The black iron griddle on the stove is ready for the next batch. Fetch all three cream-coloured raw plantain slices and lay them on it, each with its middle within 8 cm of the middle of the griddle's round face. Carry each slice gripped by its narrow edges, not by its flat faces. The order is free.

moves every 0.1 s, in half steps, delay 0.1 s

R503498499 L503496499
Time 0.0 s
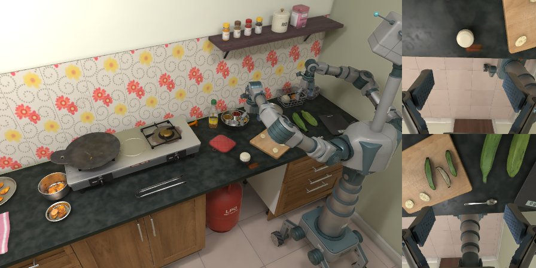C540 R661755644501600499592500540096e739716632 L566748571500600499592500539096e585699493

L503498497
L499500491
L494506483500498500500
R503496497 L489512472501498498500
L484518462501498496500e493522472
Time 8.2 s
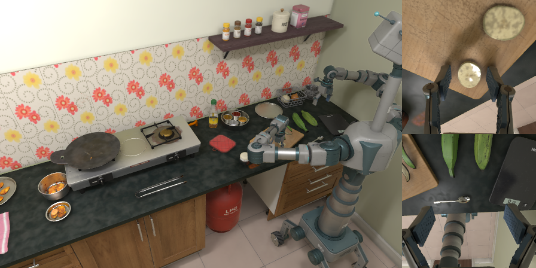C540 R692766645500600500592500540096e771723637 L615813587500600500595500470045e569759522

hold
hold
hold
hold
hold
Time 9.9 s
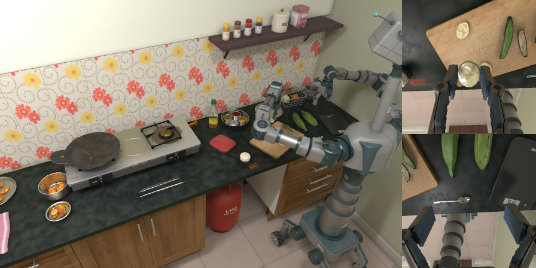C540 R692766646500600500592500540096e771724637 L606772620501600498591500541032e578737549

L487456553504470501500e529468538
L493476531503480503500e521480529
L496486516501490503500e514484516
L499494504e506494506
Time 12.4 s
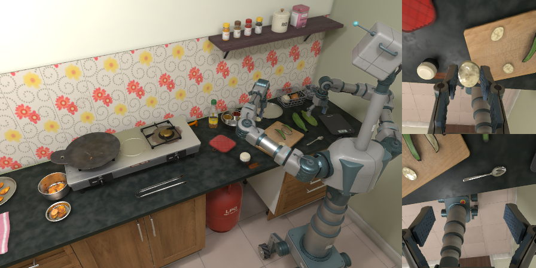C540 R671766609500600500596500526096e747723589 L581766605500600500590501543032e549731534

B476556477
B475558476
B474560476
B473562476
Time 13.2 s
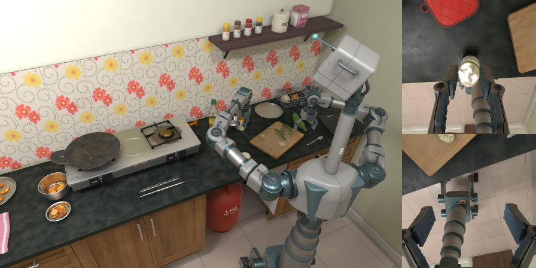C540 R644766575500600500599500512096e719723548 L554766584499600500596501530032e516731519

B471567473
B471568473
B471568472
B471569472
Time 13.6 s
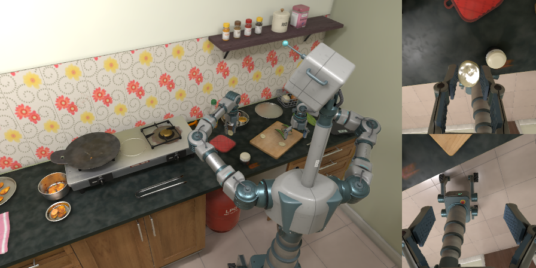C540 R624766555500600500600500503096e693723518 L535766573499600500598501520032e488731511

B471569472
B471568473
B471567473
B471566473
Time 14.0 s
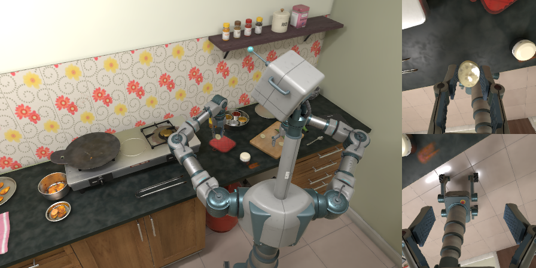C540 R603766539500600500600500494096e670723496 L517766564500600500599501512032e465731507

B472565474
B472564474
B473564474
B474561476
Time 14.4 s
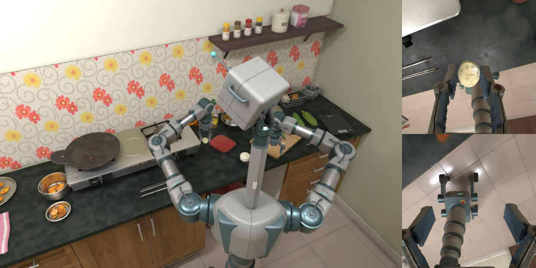C540 R583766525500600500599500486096e646723477 L499766557500600500600501504032e443731504

B474559476
B475557477
B477555478
B478553479
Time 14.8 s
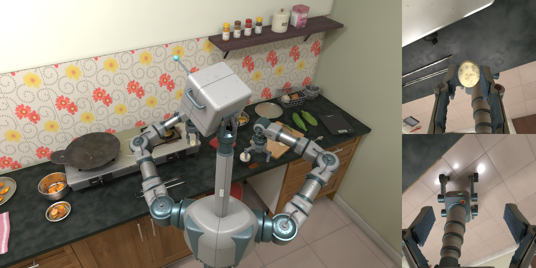C540 R564766514500600500598500479096e624723462 L482766552500600500600500497032e423731504

B478550480
B479546481
B481544482
B482541483
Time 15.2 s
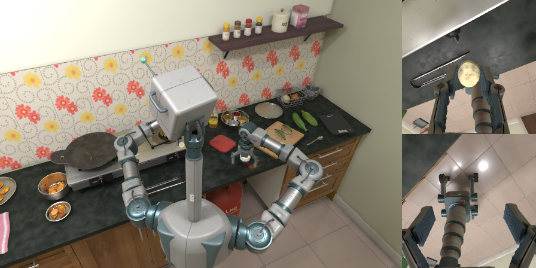C540 R548766506500600500596500473096e604723450 L468766549500600500600500491032e406731504

B483538484
B485535486
B486532488
B487528489
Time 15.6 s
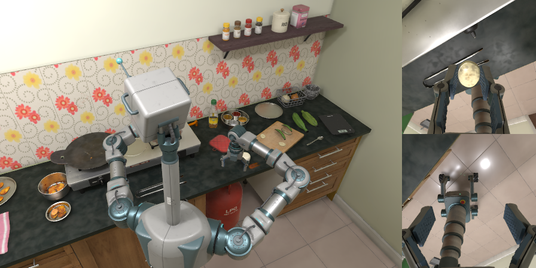C540 R535766501500600500595500469096e589723443 L458766547500600500599500486032e394731505

B489524490
B491521491
B493517493
B494513495
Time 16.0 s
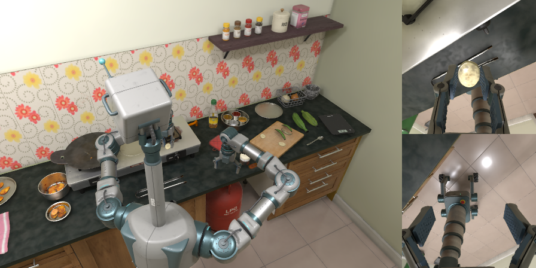C540 R528766499500600500594500467096e582723439 L452766546500600500599500484032e388731506

B495509496
B497506498
hold
hold
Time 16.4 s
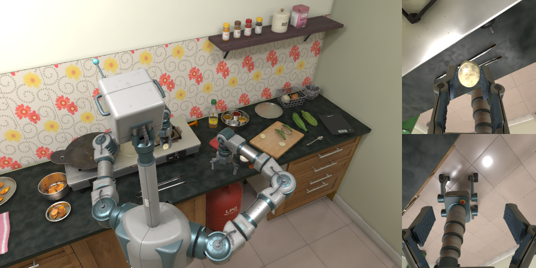C540 R526766497500600500594500466096e578723437 L450766546500600500599500483032e384731506

hold
hold
hold
hold
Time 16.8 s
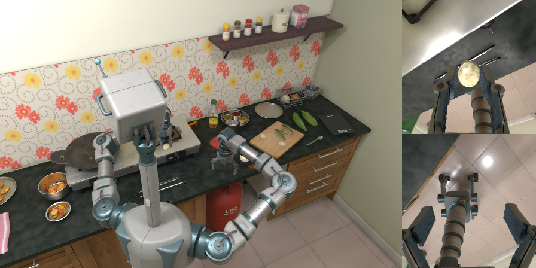C540 R526766497500600500594500466096e577723437 L450766546500600500599500483032e384731506

hold
hold
hold
L478496496500494500500
L454496498500490500500
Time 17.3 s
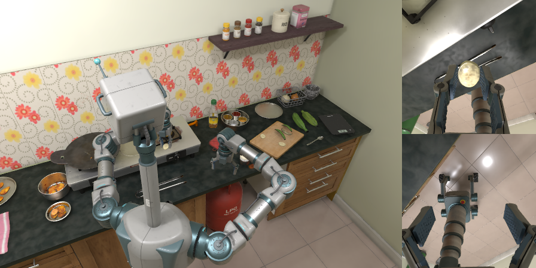C540 R526766498500600500594500466096e577723437 L449766546499600500599500483032e382731506

L430496500500486500500
L415498499500484500500
L404498499500484500500
L400496500500484500500
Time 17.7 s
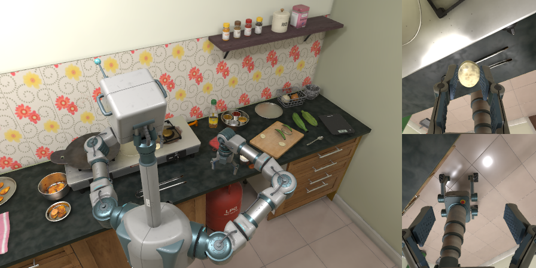C540 R526766497500600500594500466096e577723437 L436766546500600500600500493032e372733503

L400496500500484500500e439506469
L401496498499482502500e442502466
L401496498499482502500
L403496499500484500500
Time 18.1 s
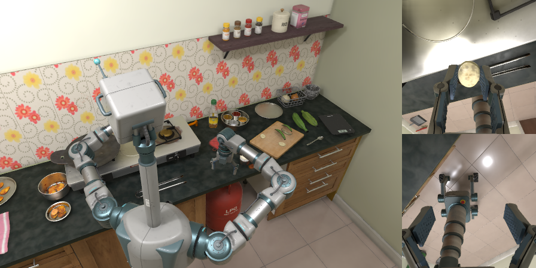C540 R526766498500600500594500466096e577723437 L411766547500600500600500508032e354735493

L403496499500484500500
L403496499499484502500
L401496498499482502500
L403496499499482502500
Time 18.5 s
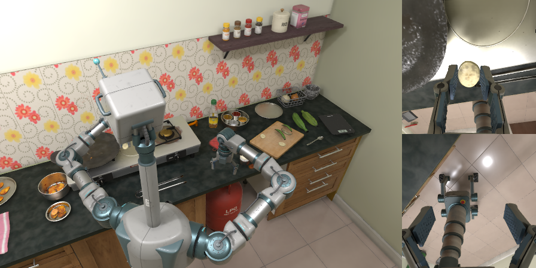C540 R526766498500600500594500466096e577723437 L389766547500600500598500520032e343738485

L403496499502482501500
L404496499502484501500
L409496499499484502500
L422496497499484502500
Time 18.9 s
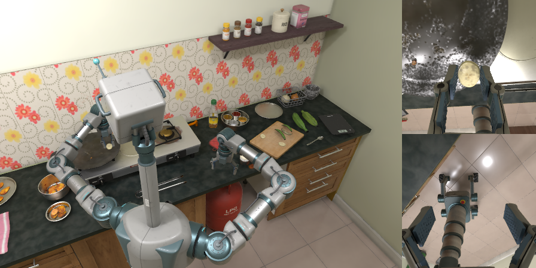C540 R526766497500600500594500466096e577723437 L367766547501600500594499533032e337740478

L441496498501486503500
L463496497502490501500
L482496498
hold
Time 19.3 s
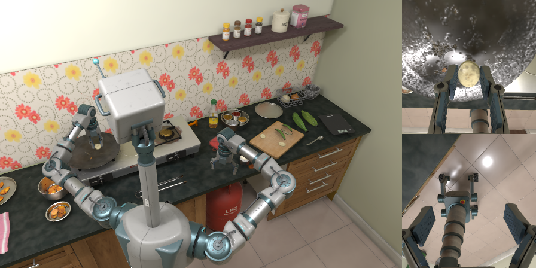C540 R526766498500600500594500466096e577723437 L355766547500600500591499542032e335740475

L503496497499500502500
Le505492504
hold
hold
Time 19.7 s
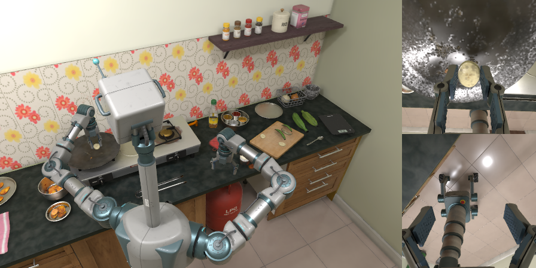C540 R526766498500600500594500466096e577723437 L355766548500600500591500542032e335740475

L487502508
L474510520
L464522529
L459528530
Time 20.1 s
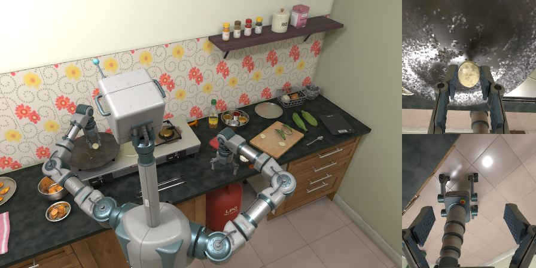C540 R526766497500600500594500466096e577723437 L351768551500600500591500542032e337740477

L466526524502500501500
L480518514
L492508505
hold
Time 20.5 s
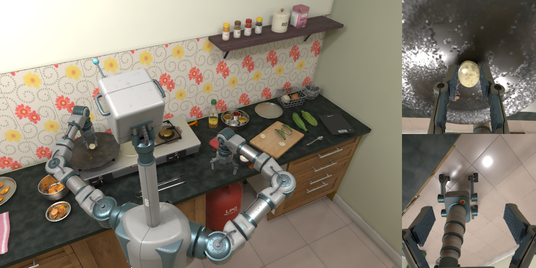C540 R526766498500600500594500466096e577723437 L344774556500600500591500542032e338740479

hold
hold
hold
L501498496
L501502498
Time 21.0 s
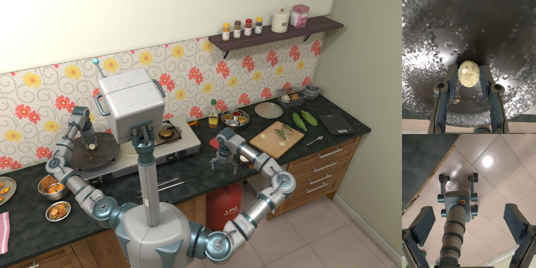C540 R526766498500600500594500466096e578723437 L344774556500600500591500541032e338740479

L499506497
L501506498
L501506496
L501506496
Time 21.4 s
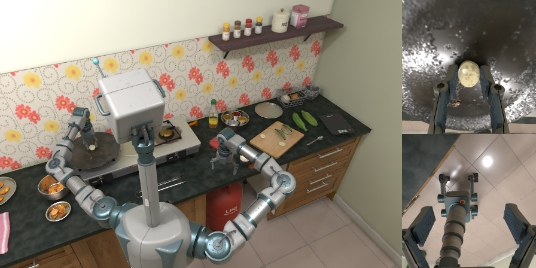C540 R526766498500600500594500466096e578723437 L344776556500600500591500541032e338741479

L501506496
L501506496
L501506496
L501496496
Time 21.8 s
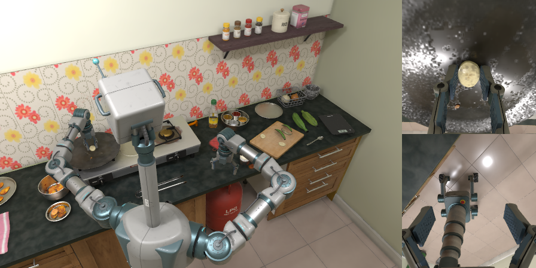C540 R526766497500600500594500466096e577723437 L344777556500600500591500541032e337741478

L501496498
hold
hold
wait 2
L501496496500500500510
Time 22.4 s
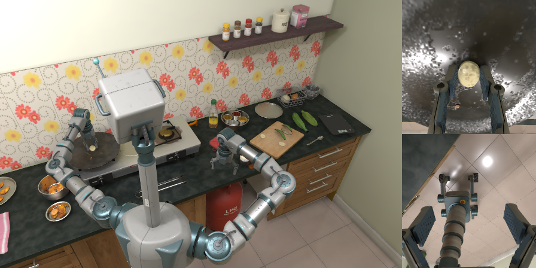C540 R526766498500600500594500466096e577723437 L344777556500600500591500541032e337741478

L501496496500500500509
hold
hold
hold
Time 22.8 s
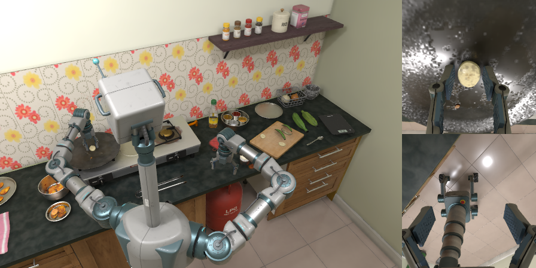C540 R526766498500600500594500466096e577723437 L344777556500600500591500541041e337741478

hold
hold
hold
L501494496
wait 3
L501482496
L502468494500500500511
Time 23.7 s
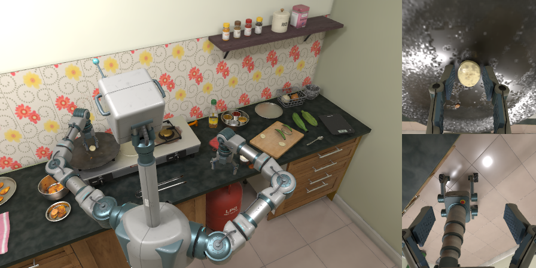C540 R526766498500600500594500466096e578723437 L344777556500600500591500542041e338741479

L509458493
L519454488500498500500
L546462478500496500500
L574472472500496500500
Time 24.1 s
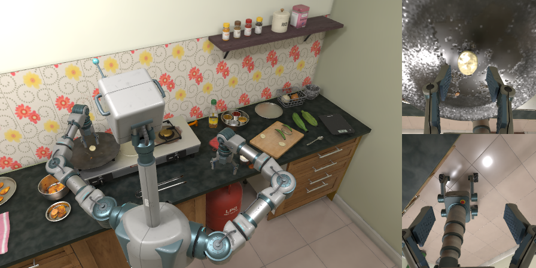C540 R526766498500600500594500466096e578723437 L347769555500600500590500543052e338739479

L591480467500496500500
L598488465500496500500
L598490465500496500500
L596490465499496497500e512494513
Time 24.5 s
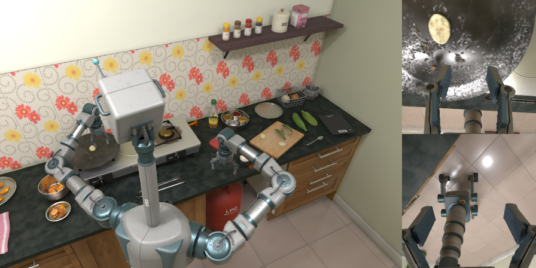C540 R526766497500600500594500466096e578723437 L364766549499600501589500545052e338740479

L591490467499496497500e514488514
L583490471499496497500
L563492478499496497500
L542494483
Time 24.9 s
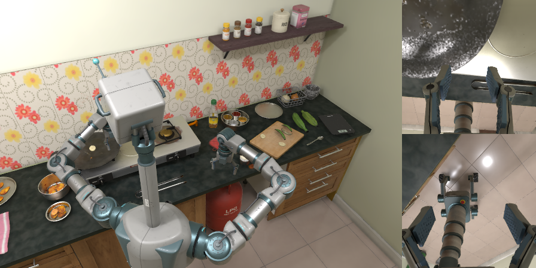C540 R526766497500600500594500466096e577723437 L385764542500600501588500548052e341738482

L521496490
L506496494500500500500
hold
hold
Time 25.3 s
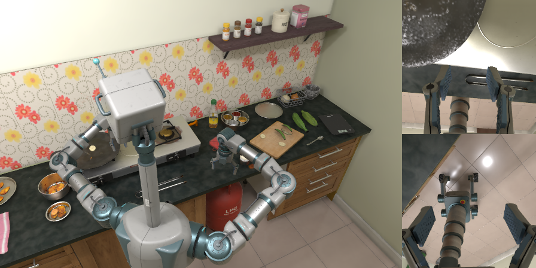C540 R526766498500600500594500466096e577723437 L389764540500600500587500549052e341738482

hold
B502497501
B505492504
B508487507
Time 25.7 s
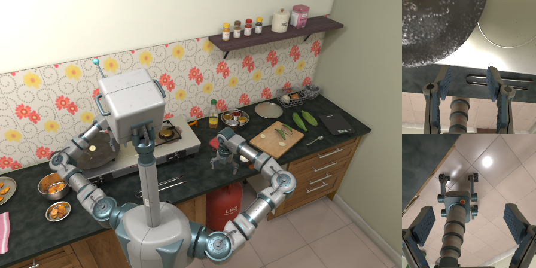C540 R526766498500600500594500466096e579723438 L389764540501600500587499549052e343738482

B511481510
L510494497 B514476512
B517471515
B521467517
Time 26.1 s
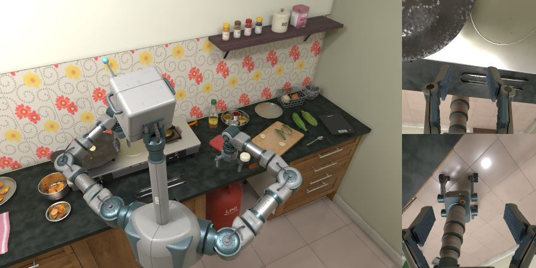C540 R534766503500600500595500470096e590723444 L396764540500600500585500552052e352737481

B524463519
B526459522
B528455524
B531451526
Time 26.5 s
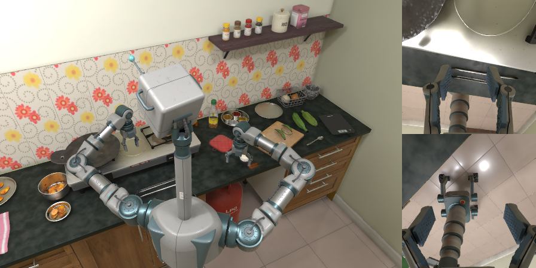C540 R548766513500600500597500476096e607723458 L407764541500600500582500558052e367738479

B533449527
B534446528
L501498498 B536443530
B537442530
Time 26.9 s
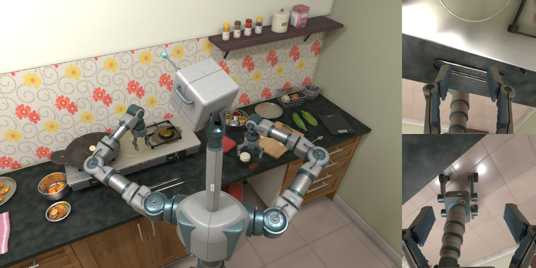C540 R565766527500600500599500485096e628723478 L422764543500600500576500565052e387738477

B538441531
B538440532
B539439532
B539440531
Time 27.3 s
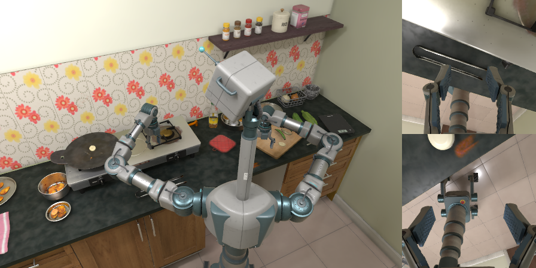C540 R580766543500600500600500493096e644723496 L437764546500600500570500571052e404738477

B538441531
B537441531
B536443530
B535445529
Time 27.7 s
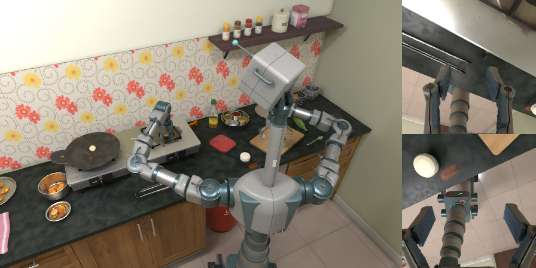C540 R598766564500600500600500504096e668723528 L455764552500600500562500578052e433738480

B534447528
B532450526
B530453525
B527457523
